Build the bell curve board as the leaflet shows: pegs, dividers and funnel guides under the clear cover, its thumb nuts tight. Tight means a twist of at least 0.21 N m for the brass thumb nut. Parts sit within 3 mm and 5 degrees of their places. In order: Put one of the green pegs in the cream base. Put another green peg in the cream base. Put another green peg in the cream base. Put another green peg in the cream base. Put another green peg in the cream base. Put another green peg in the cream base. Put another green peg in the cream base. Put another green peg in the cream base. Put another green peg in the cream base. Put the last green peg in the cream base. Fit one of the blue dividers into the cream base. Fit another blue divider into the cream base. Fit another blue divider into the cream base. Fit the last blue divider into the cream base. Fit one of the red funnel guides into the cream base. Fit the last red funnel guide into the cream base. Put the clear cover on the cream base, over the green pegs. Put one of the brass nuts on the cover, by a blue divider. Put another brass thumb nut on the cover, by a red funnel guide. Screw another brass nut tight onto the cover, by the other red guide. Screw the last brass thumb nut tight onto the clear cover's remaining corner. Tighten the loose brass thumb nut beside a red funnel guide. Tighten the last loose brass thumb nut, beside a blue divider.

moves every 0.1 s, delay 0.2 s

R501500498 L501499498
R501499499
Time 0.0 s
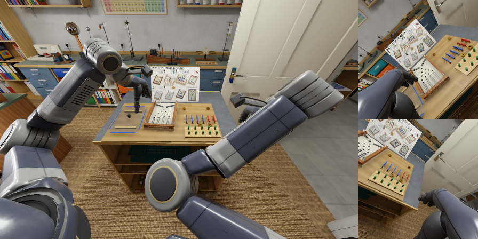C540 R557579328500600500521500598096t515488623i521606624m504606625r487607622l472604602e495567278 L459572364500600500479500402096t515512623i521394624m504394625r487393622l472396602e398564306

R503497500501501500500
R507494502503503500500e506503506
R512491504505505500500e508508509
R515489506507506500500e511509511 L501499499
R519485507509507499500e514510513
R522481508511508499500e518509515
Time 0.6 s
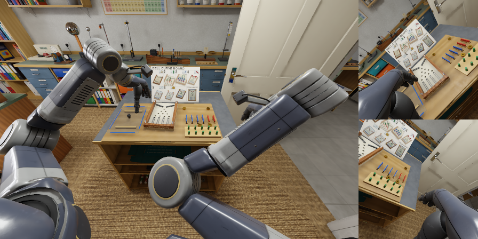C540 R561576331501600505526495596096t515488623i521606624m504606625r487607622l472604602e499569282 L459572364500600500479500402096t515512623i521394624m504394625r487393622l472396602e398564306

R524478509512509499500e522512517
R526475509513510498500e526515518
R528473508514510498500e528517518
R528471507515510498500e534518518
R528470506516509497500e538520517
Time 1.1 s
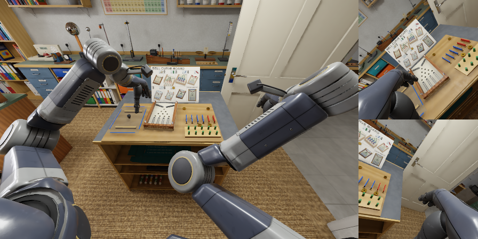C540 R573565337506596526541474587096t515488623i521606624m504606625r487607622l472604602e511576291 L459572364500600500479500402096t515512623i521394624m504394625r487393622l472396602e398564306

R526471506516507496500e541521514
R523472505515506496500e546522512
R521475505514505497500e548522508
R518480505513503497500e550523504
R514486505511502497500e552524499
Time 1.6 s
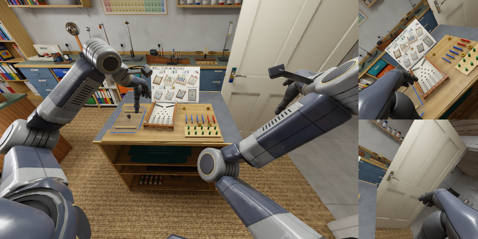C540 R587548342518585550550449570096t515488623i521606624m504606625r487607622l472604602e535587298 L459572364500600500479500402096t515512623i521394624m504394625r487393622l472396602e397564306

R510492506509500499500e554524494
R501495510507497501500e553519490
R487496515506493503500e549513489
R475500518503491505500e545507489
R471509518499490507500e543503487
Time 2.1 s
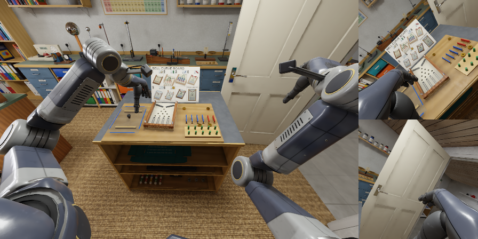C540 R591542347519575563548437560096t515488623i521606624m504606625r487607622l472604602e563597295 L459572364500600500479500402096t515512623i521394624m504394625r487393622l472396602e397564305

R473520517495491509500e542502485
R480527513491490506500e544499482
R493526507489487496500e547494479
R505522500488484487500e548490476
R512521495487483484500e546487474
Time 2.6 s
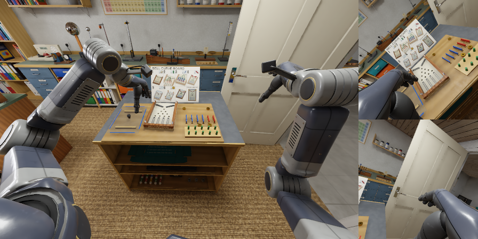C540 R577552356500581558542447574096t515488623i521606624m504606625r487607622l472604602e587597286 L459572364500600500479500402096t515512623i521394624m504394625r487393622l472396602e397564305

R516524491486483485500e542486471
R518527488486484487500e538487468
R520529485486486490500e534487466
R521529482486487493500e530487466
R521529479486488496500e526488465
